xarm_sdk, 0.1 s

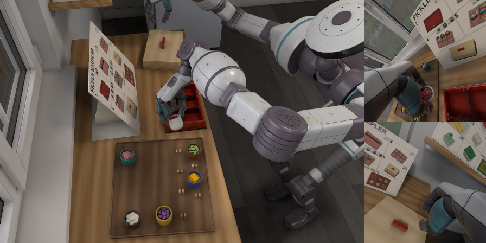R 541 -670 169, 6 -3 -100, 88 -48 7, 27, tips 22 34 153, 30 82 155, 6 82 154. L 699 -138 116, -3 28 -96, -98 -20 -3, 28, tips 21 -25 153, 22 -90 154, 9 -56 78. Base. Camera 1027 670 1102, -27 -59 -76, -91 41 0
right.set_servo_cartesian([541.2, -669.7, 168.7, 176.3, -0.2, 61.4])
right.set_gripper_position(196)
right.move_thumb(21.7, 34.1, 152.7)
right.move_index(29.7, 81.9, 154.6)
right.move_middle(5.8, 82.0, 154.1)
left.set_servo_cartesian([699.4, -137.9, 115.9, -178.3, 16.0, -78.2])
left.set_gripper_position(199)
left.move_thumb(21.4, -24.8, 152.9)
left.move_index(21.9, -90.2, 154.3)
left.move_middle(8.7, -55.9, 78.5)
base.move(0.0, 0.0, 0.0)

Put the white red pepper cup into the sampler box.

right.set_servo_cartesian([541.0, -669.7, 168.9, 176.2, -0.1, 61.4])
right.set_gripper_position(199)
right.move_thumb(21.8, 33.9, 152.7)
right.move_index(29.6, 82.2, 154.6)
right.move_middle(5.8, 83.0, 154.3)
left.set_servo_cartesian([693.2, -146.4, 116.6, -178.4, 7.8, -74.2])
left.set_gripper_position(90)
left.move_thumb(22.4, -43.7, 149.0)
left.move_index(24.1, -71.5, 150.5)
left.move_middle(8.7, -55.3, 79.0)
base.move(-0.1, 0.0, 0.0)
